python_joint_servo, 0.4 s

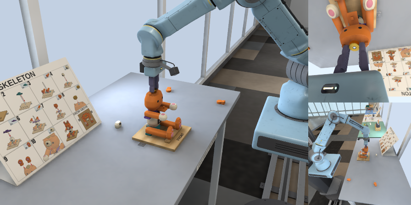R joints -50 41 -32 91 8 65 -10, 542 278 193, 0 0 -100, -4 100 0, 24. Torso joints 546. Camera 103 1110 599, 41 -80 -44, -89 -46 0
arm.servo_j([-0.879, 0.723, -0.566, 1.581, 0.139, 1.136, -0.183])
arm.gripper.move(0.024)
torso.move(0.546)

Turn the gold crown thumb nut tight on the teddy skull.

arm.servo_j([-0.963, 0.788, -0.742, 1.555, 0.259, 1.215, 0.351])
arm.gripper.move(0.015)
